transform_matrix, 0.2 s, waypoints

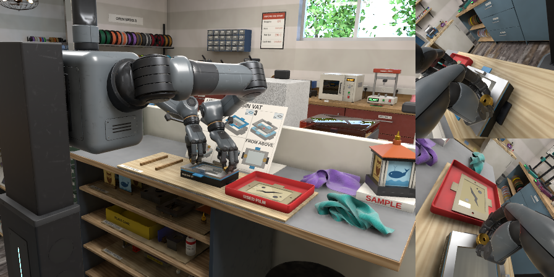R 510 -138 68, -1 1 -100, -36 -93 -1, 19, tips 16 30 123, 25 65 124, 6 65 124, -13 40 61. L 501 20 67, 0 0 -100, 43 90 0, 18, tips 17 -30 123, 25 -66 125, 6 -64 125, -13 -40 63. Base. Camera -472 -839 473, 75 61 -24, 63 -77 2
right matrix: 0.933 -0.359 -0.014 0.510 -0.359 -0.933 0.011 -0.138 -0.017 -0.005 -1.000 0.068; gripper: 0.019; thumb: 0.016 0.030 0.123; index: 0.025 0.065 0.124; middle: 0.006 0.065 0.124; ring: -0.013 0.040 0.061
left matrix: -0.904 0.427 -0.002 0.501 0.427 0.904 0.004 0.020 0.004 0.003 -1.000 0.067; gripper: 0.018; thumb: 0.017 -0.030 0.123; index: 0.025 -0.066 0.125; middle: 0.006 -0.064 0.125; ring: -0.013 -0.040 0.063
base: 0.000 0.000 0.000

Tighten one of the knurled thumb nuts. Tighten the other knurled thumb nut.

right matrix: 0.667 -0.745 -0.012 0.511 -0.745 -0.667 0.016 -0.139 -0.020 -0.002 -1.000 0.068; gripper: 0.004; thumb: 0.018 0.039 0.120; index: 0.025 0.061 0.123; middle: 0.006 0.060 0.122; ring: -0.013 0.040 0.059
left matrix: -0.610 0.792 0.001 0.500 0.792 0.610 0.009 0.020 0.006 0.006 -1.000 0.067; gripper: 0.004; thumb: 0.018 -0.041 0.120; index: 0.024 -0.059 0.123; middle: 0.006 -0.057 0.123; ring: -0.013 -0.040 0.060
